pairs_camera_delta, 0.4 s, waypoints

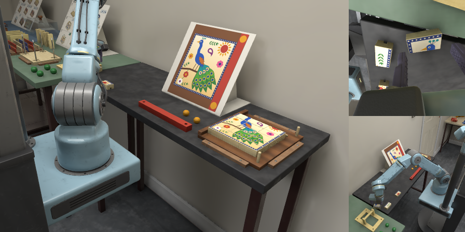R -377 -243 1328, -4 90 44, 35 -40 85, 64. Base. Camera 443, 4 -89 -45

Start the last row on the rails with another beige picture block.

position x=-2 y=+4 z=+4 rotation rx=+0.2 ry=+0.2 rz=+0.3 | base forward=+0 left=+0 turn_left=+0.0
